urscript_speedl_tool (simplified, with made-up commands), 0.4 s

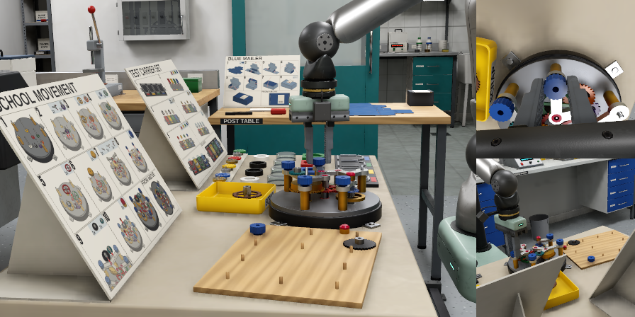R 153 247 1262, 0 100 0, 100 0 5, 24. Base. Camera 337, 0 19 98, 100 2 0

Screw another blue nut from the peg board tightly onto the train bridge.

speedl(in_tool([0.000, 0.000, 0.000, 0.01, -0.01, 1.22]), a=5)
rq_move(168)
set_base([0.000, 0.000, 0.000])
